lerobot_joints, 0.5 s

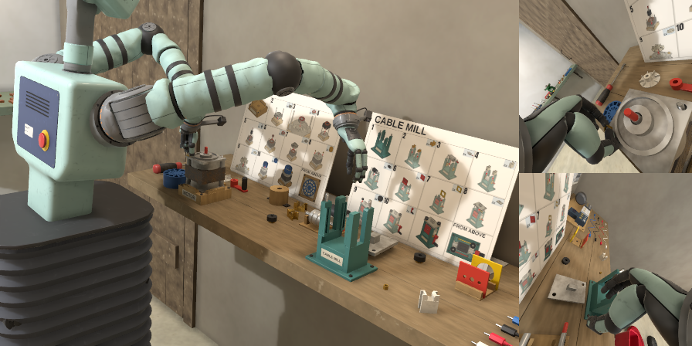R joints 110 62 -119 68 -124 120 -85, 543 -438 177, 0 0 -100, -46 -89 0, 42, tips 13 12 104, 17 66 105, 3 66 105. L joints 117 26 -101 109 -121 118 -48, 385 46 121, 0 0 -100, -31 -95 0, 1, tips 16 -29 90, 15 -47 92, 6 -37 59. Torso joints 251. Base. Camera -532 -1280 612, 64 70 -32, 75 -66 6
{"right_j1.pos": 110.2, "right_j2.pos": 62.1, "right_j3.pos": -118.7, "right_j4.pos": 68.3, "right_j5.pos": -123.8, "right_j6.pos": 120.1, "right_j7.pos": -84.5, "right_grip.pos": 52, "right_thumb_x.pos": 12.6, "right_thumb_y.pos": 12.0, "right_thumb_z.pos": 104.3, "right_index_x.pos": 17.4, "right_index_y.pos": 66.4, "right_index_z.pos": 105.3, "right_middle_x.pos": 3.2, "right_middle_y.pos": 65.9, "right_middle_z.pos": 105.3, "left_j1.pos": 116.7, "left_j2.pos": 25.7, "left_j3.pos": -101.4, "left_j4.pos": 108.5, "left_j5.pos": -121.0, "left_j6.pos": 118.2, "left_j7.pos": -47.6, "left_grip.pos": 1, "left_thumb_x.pos": 15.9, "left_thumb_y.pos": -28.8, "left_thumb_z.pos": 89.9, "left_index_x.pos": 15.4, "left_index_y.pos": -47.2, "left_index_z.pos": 91.7, "left_middle_x.pos": 5.7, "left_middle_y.pos": -37.0, "left_middle_z.pos": 59.1, "t1.pos": 250.8, "forward.pos": 0.0, "left.pos": 0.0, "turn_left.pos": 0.0}

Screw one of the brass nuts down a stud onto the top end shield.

{"right_j1.pos": 109.9, "right_j2.pos": 61.8, "right_j3.pos": -118.6, "right_j4.pos": 67.7, "right_j5.pos": -123.7, "right_j6.pos": 120.0, "right_j7.pos": -84.7, "right_grip.pos": 51, "right_thumb_x.pos": 12.5, "right_thumb_y.pos": 12.1, "right_thumb_z.pos": 104.2, "right_index_x.pos": 17.4, "right_index_y.pos": 66.2, "right_index_z.pos": 105.3, "right_middle_x.pos": 3.2, "right_middle_y.pos": 66.5, "right_middle_z.pos": 105.4, "left_j1.pos": 120.1, "left_j2.pos": 31.2, "left_j3.pos": -105.0, "left_j4.pos": 122.9, "left_j5.pos": -133.6, "left_j6.pos": 103.3, "left_j7.pos": -61.6, "left_grip.pos": 0, "left_thumb_x.pos": 18.0, "left_thumb_y.pos": -49.8, "left_thumb_z.pos": 76.8, "left_index_x.pos": 20.4, "left_index_y.pos": -26.2, "left_index_z.pos": 75.6, "left_middle_x.pos": 5.7, "left_middle_y.pos": -37.0, "left_middle_z.pos": 54.9, "t1.pos": 251.2, "forward.pos": 0.0, "left.pos": 0.0, "turn_left.pos": 0.0}
